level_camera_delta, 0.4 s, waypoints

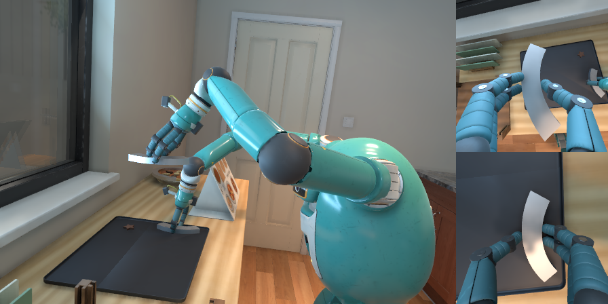R -141 474 1080, -21 98 5, 14 -3 99, 30, tips 0 -23 145, 12 24 146, -12 24 146. L -161 160 792, -56 83 0, 23 15 96, 27, tips 0 22 145, 12 -21 146, -12 -23 146. Base. Camera 496, 2 17 99, 99 -10 0

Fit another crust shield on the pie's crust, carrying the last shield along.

R500459500500499502485t500505499i500496499m500496500 L500500500500500500485t500494498i500503499m500507498 B500500500
